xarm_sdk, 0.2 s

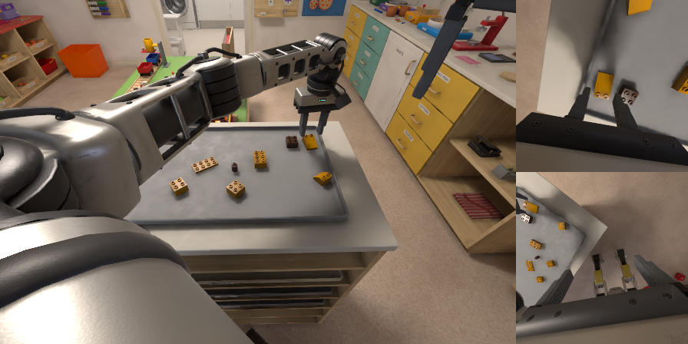R 403 8 317, 0 0 -100, 0 -100 0, 110. L 605 279 50, 0 1 -100, -77 63 0, 41. Base. Head 40 46. Camera 102 52 429, 53 45 -72, 64 -76 0
right.set_servo_cartesian([403.5, 8.2, 316.9, 180.0, 0.0, 0.0])
right.set_gripper_position(850)
left.set_servo_cartesian([605.1, 279.2, 50.3, 179.8, 0.3, -129.3])
left.set_gripper_position(320)
base.move(0.0, 0.0, 0.0)
head.move(40.2, 45.8)

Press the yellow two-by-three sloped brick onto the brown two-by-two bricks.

left.set_servo_cartesian([604.5, 279.9, 36.3, 179.8, 0.3, -129.3])
base.move(0.0, 0.1, 0.0)
head.move(40.0, 45.8)
